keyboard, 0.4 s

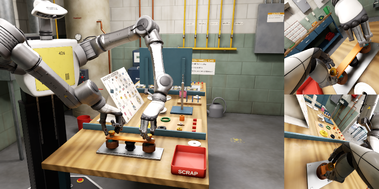R -141 451 1033, -1 100 0, 83 1 55, 34, tips 14 26 134, 26 75 136, 7 76 135, -11 43 71. L 25 449 991, 1 100 -1, 51 0 86, 33, tips 15 -26 134, 26 -75 136, 7 -76 135, -11 -44 71. Base. Camera 1324, 0 26 96, 100 1 0

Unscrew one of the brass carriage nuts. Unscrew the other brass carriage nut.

R> e31 x1 L> a2 r1 s1 e31 x1
